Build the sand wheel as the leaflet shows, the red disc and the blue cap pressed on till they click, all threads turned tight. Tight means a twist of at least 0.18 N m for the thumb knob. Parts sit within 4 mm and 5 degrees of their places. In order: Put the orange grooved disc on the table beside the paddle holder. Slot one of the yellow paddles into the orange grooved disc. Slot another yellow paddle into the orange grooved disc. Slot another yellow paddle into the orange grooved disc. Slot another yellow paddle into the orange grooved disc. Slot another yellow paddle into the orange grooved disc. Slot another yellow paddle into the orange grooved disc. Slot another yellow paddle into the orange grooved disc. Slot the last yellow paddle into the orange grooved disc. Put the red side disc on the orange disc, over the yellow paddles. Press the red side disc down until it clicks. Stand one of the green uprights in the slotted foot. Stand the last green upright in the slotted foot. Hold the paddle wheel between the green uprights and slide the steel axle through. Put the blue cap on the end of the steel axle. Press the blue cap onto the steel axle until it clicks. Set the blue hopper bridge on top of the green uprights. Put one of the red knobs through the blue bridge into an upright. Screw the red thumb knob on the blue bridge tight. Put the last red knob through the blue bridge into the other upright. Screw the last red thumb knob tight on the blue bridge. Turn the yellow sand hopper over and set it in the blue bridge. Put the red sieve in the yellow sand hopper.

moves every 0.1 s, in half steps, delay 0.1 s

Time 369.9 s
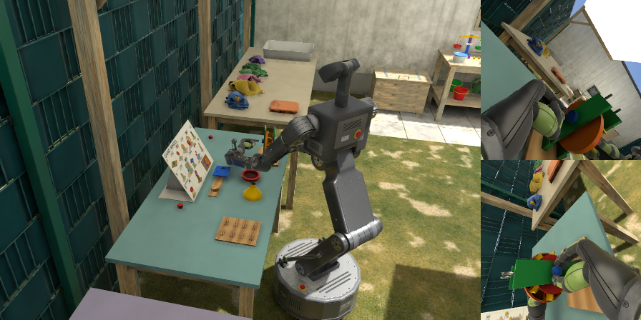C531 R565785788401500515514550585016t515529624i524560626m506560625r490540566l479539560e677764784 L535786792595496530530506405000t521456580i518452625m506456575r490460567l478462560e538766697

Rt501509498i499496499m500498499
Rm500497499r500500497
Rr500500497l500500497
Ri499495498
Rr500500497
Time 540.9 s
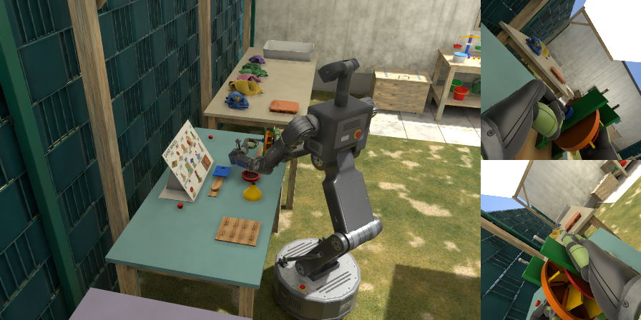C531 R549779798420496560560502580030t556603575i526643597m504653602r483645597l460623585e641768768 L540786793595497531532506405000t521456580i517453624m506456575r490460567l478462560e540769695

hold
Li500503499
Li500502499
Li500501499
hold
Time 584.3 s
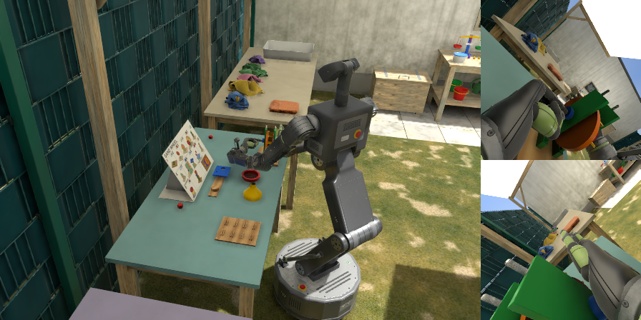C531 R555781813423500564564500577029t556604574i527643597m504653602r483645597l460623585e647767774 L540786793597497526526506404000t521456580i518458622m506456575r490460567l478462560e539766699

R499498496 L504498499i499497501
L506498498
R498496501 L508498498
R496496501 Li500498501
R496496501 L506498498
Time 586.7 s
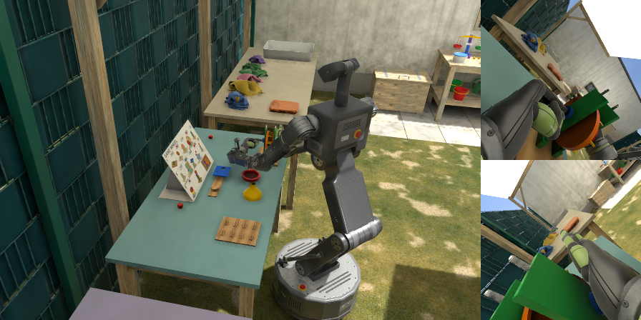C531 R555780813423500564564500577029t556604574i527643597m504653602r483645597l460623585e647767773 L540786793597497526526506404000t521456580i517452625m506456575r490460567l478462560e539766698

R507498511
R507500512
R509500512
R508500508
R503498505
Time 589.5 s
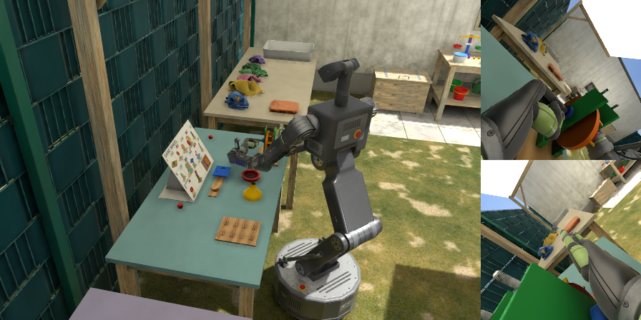C531 R556781816422500563563500578029t556604574i527643597m504653602r483645597l460623585e649766775 L540786793597497526526506404000t521456580i517453624m506456575r490460567l478462560e539766698

R505494497 L500496500i499497501
R500492494 Li500498501
R497492490 Li500501500
R498492492
R499494496
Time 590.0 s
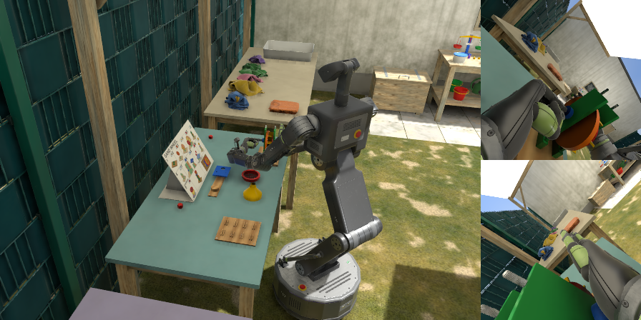C531 R556779815423500564564500577029t556604574i527643597m504653602r483645597l460623585e648767775 L540786793597497526526506404000t521456580i517452625m506456575r490460567l478462560e539766699

R499496498
R500496500 L504498499
R498496501 L506498498
R498498501 L508498498
R496496501 L510498497
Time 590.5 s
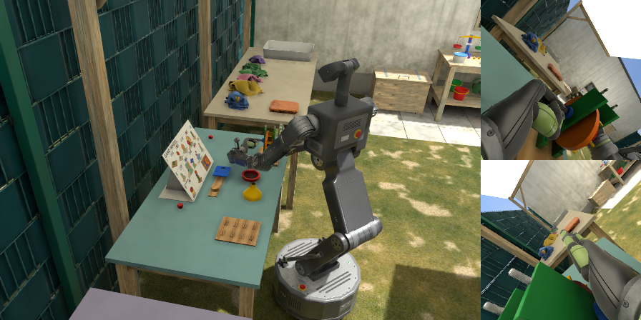C531 R555779815423500564564500577029t556604574i527643597m504653602r483645597l460623585e648767774 L540786793597497526526506404000t521456580i517453624m506456575r490460567l478462560e539766698

R496496501 Li500499500
R496496501
Li500498501
hold
hold
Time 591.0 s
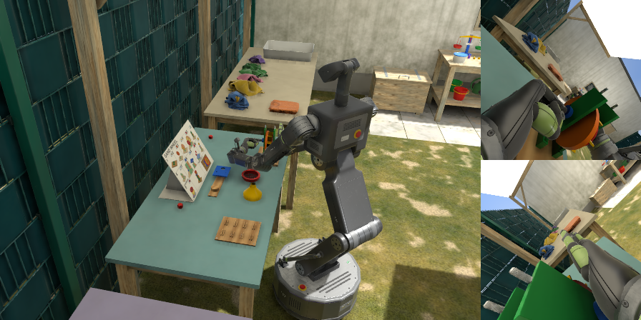C531 R555779815422501563563500578029t556604574i527643597m504653602r483645597l460623585e648767775 L540786793596497526526506404000t521456580i517452624m506456575r490460567l478462560e539766698

hold
hold
hold
Li499500500
hold
hold
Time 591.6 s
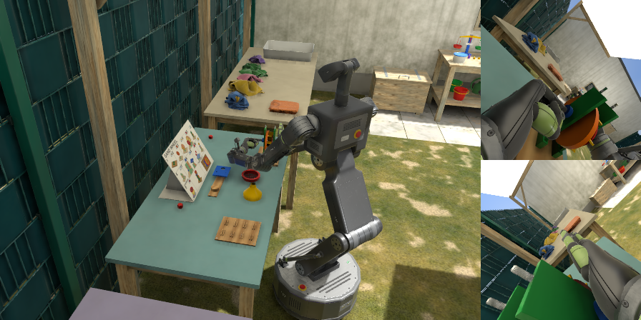C531 R555779815422501563563500578029t556604574i527643597m504653602r483645597l460623585e648766775 L540786793596497526526506404000t521456580i517451625m506456575r490460567l478462560e539766698

Li500501500
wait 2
R502496501 Li500502499
R504496501 L506498498
R508498498 L504498499i500502499
R508498498 L500496500i499499500
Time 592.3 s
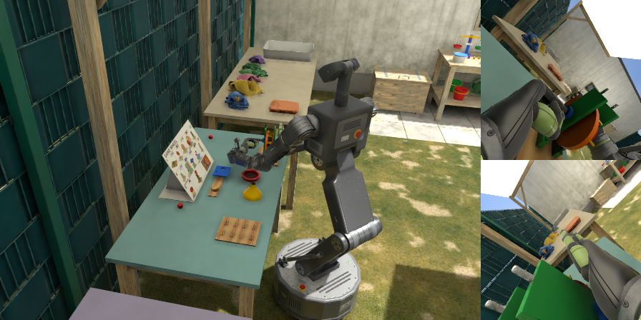C531 R555779815422501563563500578029t556604574i527643597m504653602r483645597l460623585e648767775 L540786793596497526526506404000t521456580i517452624m506456575r490460567l478462560e539766698

R508500498e497498503 L500496500i499498501
R506504498 Li500500501
R502510499 Li500501500
R502514499
R502512499
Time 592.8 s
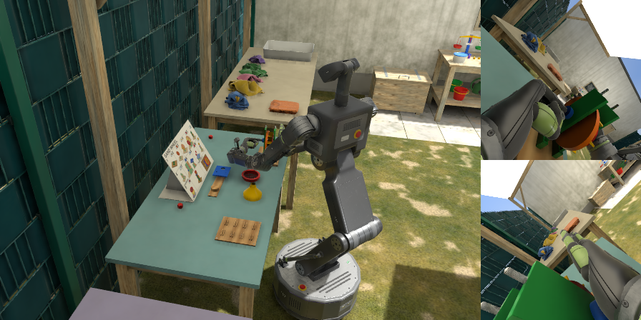C531 R556780814423500564564500577029t556604574i527643597m504653602r483645597l460623585e648767775 L540786793597497526526506404000t521456580i517452625m506456575r490460567l478462560e538766699

R502508499
hold
R502500499 L504498499
R500498500 L506498498
R498496501
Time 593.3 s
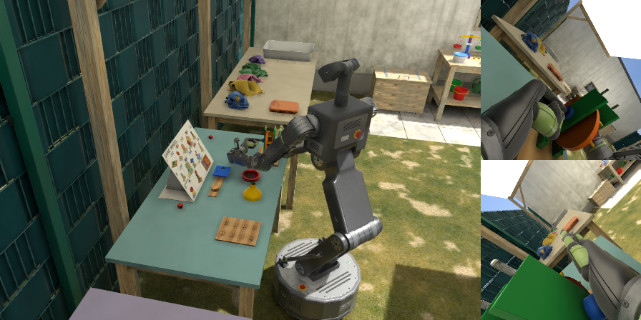C531 R556783814423500564564500577029t556604574i527643597m504653602r483645597l460623585e647767774 L540786793597497526526506404000t521456580i517452625m506456575r490460567l478462560e538766698

R496496501 L506498498
R496496501 L508498498
R496496501 L510498497
R496496501 Le509506504
hold
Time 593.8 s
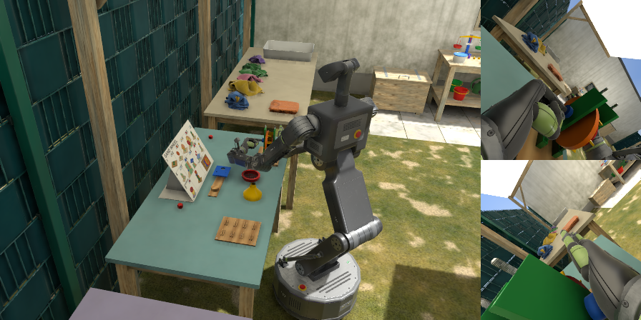C531 R555783815423500563563500577029t556604574i527643597m504653602r483645597l460623585e647767774 L540786793596497526526506404000t521456580i517451625m506456575r490460567l478462560e539766698

hold
Li500502499
hold
Li501503499
hold
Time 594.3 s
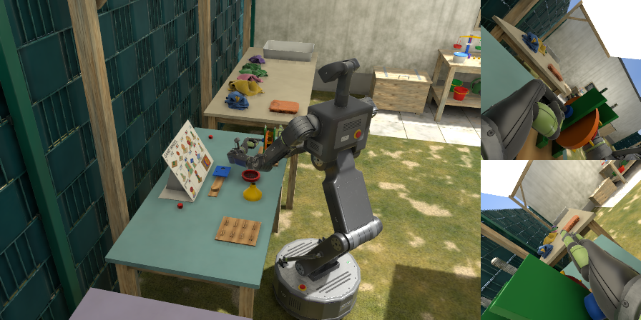C531 R555783815422500563563500578029t556604574i527643597m504653602r483645597l460623585e647767774 L540786793596497526526506404000t521456580i517450625m506456575r490460567l478462560e540767698

hold
Li500504499
hold
Li500504499
hold
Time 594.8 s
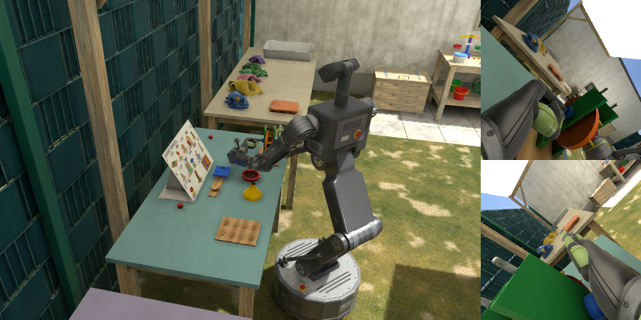C531 R555783815422500563563500578029t556604574i527643597m504653602r483645597l460623585e647767774 L540786793596497526526506404000t521456580i517452625m506456575r490460567l478462560e540767698

hold
hold
hold
Li501504499
hold
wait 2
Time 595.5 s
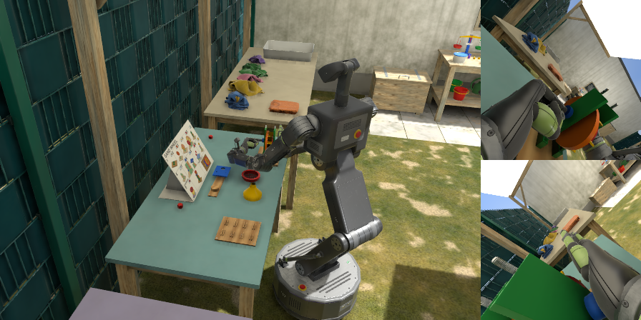C531 R555783815422500563563500578029t556604574i527643597m504653602r483645597l460623585e647767774 L540786793596497526526506404000t521456580i518453624m506456575r490460567l478462560e540767698

hold
Li500501500
hold
Li499501500
hold
hold
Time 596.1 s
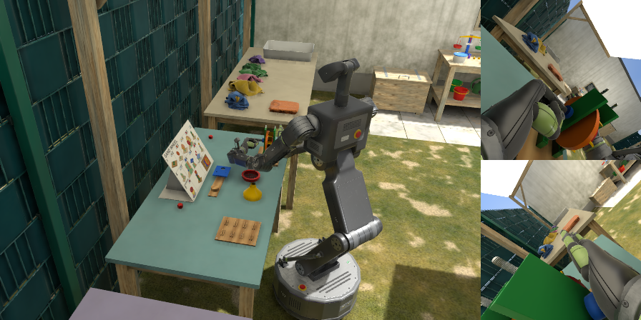C531 R555783815422500563563500578029t556604574i527643597m504653602r483645597l460623585e647767774 L540786793596497526526506404000t521456580i517452625m506456575r490460567l478462560e540767698

L510498499
Li500501500
hold
hold
hold
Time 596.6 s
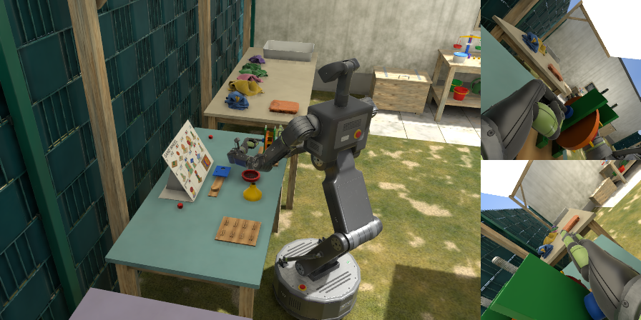C531 R555783815422500563563500578029t556604574i527643597m504653602r483645597l460623585e647767774 L540786793596497526526506404000t521456580i517452625m506456575r490460567l478462560e540767698

Li500502499
hold
Li500503499
hold
hold
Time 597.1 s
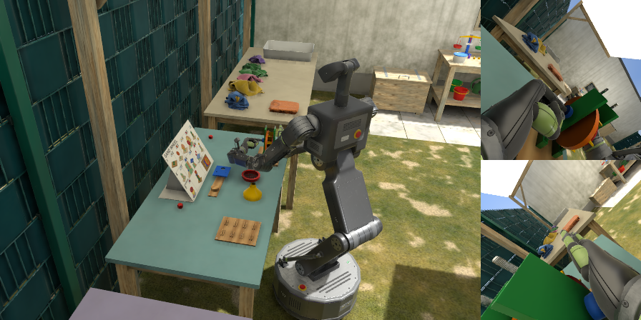C531 R555783815422500563563500578029t556604574i527643597m504653602r483645597l460623585e647767774 L540786793596497526526506404000t521456580i517451625m506456575r490460567l478462560e540767698

hold
Li500503499
Li500503499
hold
Li500503499
R500496500 L508498500
R504496499 L506498500
R506494498501500502500 L504498499i500503499
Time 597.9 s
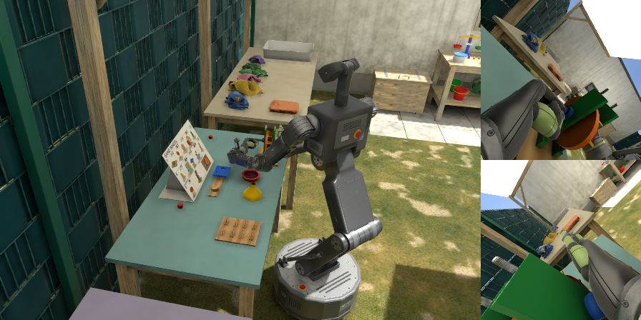C531 R555782815422500563563500578029t556604574i527643597m504653602r483645597l460623585e647767774 L540786793596497526526506404000t521456580i517452624m506456575r490460567l478462560e540767698

R508494498500496500500 L502496499
R504496499500488500500 L500496500
R496496499500480500500 Li500499500
R491492498500476500500e522486529 Li500498501
R489492499500474500500
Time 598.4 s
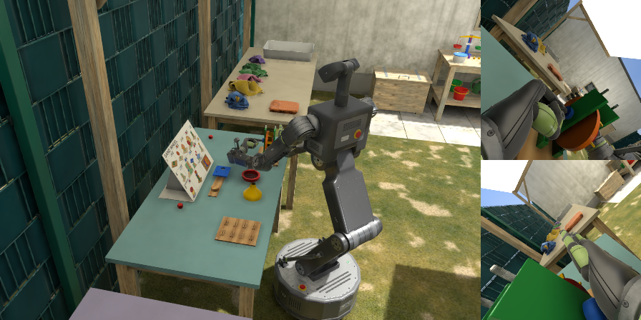C531 R554782814417500556556500583029t556604574i527643597m504653602r483645597l460623585e651767777 L540786793597497526526506404000t521456580i518454624m506456575r490460567l478462560e539766699

R492494500500480500500 Li500498501
R496496499500488500500
R498496499500494500500
hold
hold
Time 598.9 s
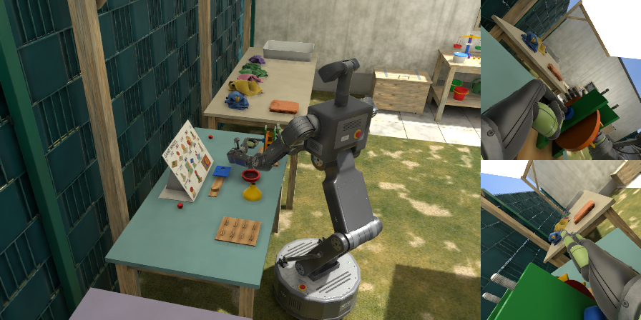C531 R552781813409500542542500591029t556604574i527643597m504653602r483645597l460623585e655764781 L540786793597497526526506404000t521456580i518453624m506456575r490460567l478462560e539766699

hold
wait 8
R505498497
R508498498
R510498497
R510496497
